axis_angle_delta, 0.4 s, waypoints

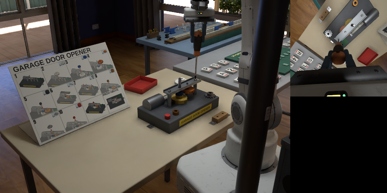R 497 -117 295, 1 0 -100, 44 90 1, 31. Base. Camera -491 636 645, 80 -41 -44, -47 -88 -3

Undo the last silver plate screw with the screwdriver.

position: 0.1 0.1 0.0; rotation: 0.01 0.00 -1.00 52.2; gripper: 2.2
